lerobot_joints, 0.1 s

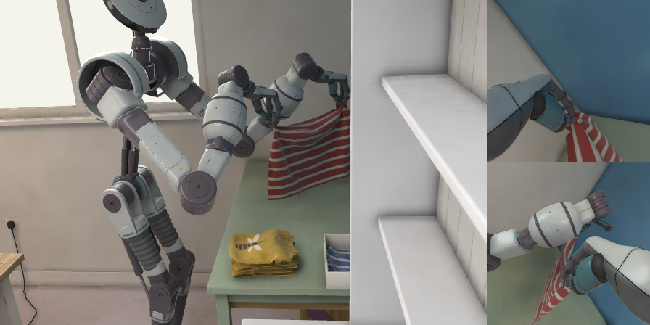R joints 57 22 -46 134 41 -88 27, 496 109 1164, 17 18 -97, 62 75 25, 0, tips 21 53 151, 36 60 153, 6 65 153. L joints 47 13 -2 109 -27 -102 33, 742 402 1161, 21 24 -95, -60 -73 -31, 0, tips 22 -52 152, 32 -67 154, 5 -64 152. Torso joints 549. Base. Camera 907 -1690 1685, -26 90 -35, 96 26 -7
{"right_j1.pos": 56.7, "right_j2.pos": 21.8, "right_j3.pos": -46.1, "right_j4.pos": 134.4, "right_j5.pos": 40.9, "right_j6.pos": -88.3, "right_j7.pos": 26.8, "right_grip.pos": 0, "right_thumb_x.pos": 20.5, "right_thumb_y.pos": 52.9, "right_thumb_z.pos": 151.4, "right_index_x.pos": 35.6, "right_index_y.pos": 59.8, "right_index_z.pos": 153.5, "right_middle_x.pos": 6.3, "right_middle_y.pos": 64.6, "right_middle_z.pos": 153.2, "left_j1.pos": 46.7, "left_j2.pos": 13.0, "left_j3.pos": -2.2, "left_j4.pos": 108.9, "left_j5.pos": -27.2, "left_j6.pos": -102.2, "left_j7.pos": 32.9, "left_grip.pos": 0, "left_thumb_x.pos": 21.7, "left_thumb_y.pos": -51.6, "left_thumb_z.pos": 152.0, "left_index_x.pos": 31.7, "left_index_y.pos": -67.1, "left_index_z.pos": 153.9, "left_middle_x.pos": 5.5, "left_middle_y.pos": -63.9, "left_middle_z.pos": 152.1, "t1.pos": 549.5, "forward.pos": 0.0, "left.pos": 0.0, "turn_left.pos": 0.0}

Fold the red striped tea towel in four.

{"right_j1.pos": 56.7, "right_j2.pos": 21.8, "right_j3.pos": -46.1, "right_j4.pos": 134.4, "right_j5.pos": 40.9, "right_j6.pos": -88.3, "right_j7.pos": 26.8, "right_grip.pos": 0, "right_thumb_x.pos": 25.4, "right_thumb_y.pos": 76.8, "right_thumb_z.pos": 140.7, "right_index_x.pos": 28.6, "right_index_y.pos": 45.5, "right_index_z.pos": 146.1, "right_middle_x.pos": 6.6, "right_middle_y.pos": 56.9, "right_middle_z.pos": 149.6, "left_j1.pos": 46.7, "left_j2.pos": 13.0, "left_j3.pos": -2.2, "left_j4.pos": 109.0, "left_j5.pos": -27.3, "left_j6.pos": -102.2, "left_j7.pos": 32.9, "left_grip.pos": 0, "left_thumb_x.pos": 24.9, "left_thumb_y.pos": -77.1, "left_thumb_z.pos": 141.1, "left_index_x.pos": 29.3, "left_index_y.pos": -49.6, "left_index_z.pos": 145.8, "left_middle_x.pos": 6.2, "left_middle_y.pos": -59.1, "left_middle_z.pos": 149.8, "t1.pos": 549.5, "forward.pos": 0.0, "left.pos": 0.0, "turn_left.pos": 0.0}
